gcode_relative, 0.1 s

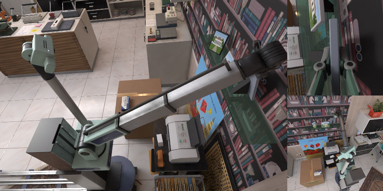R 941 129 1552, 25 48 -84, 97 -8 25, 11. Base. Camera 490 -423 2116, -7 63 -77, 100 0 -10

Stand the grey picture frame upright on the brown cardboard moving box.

G91 G1 X-1.4 Y-0.6 Z0.2 A0.0 B0.0 C0.0 S0.2
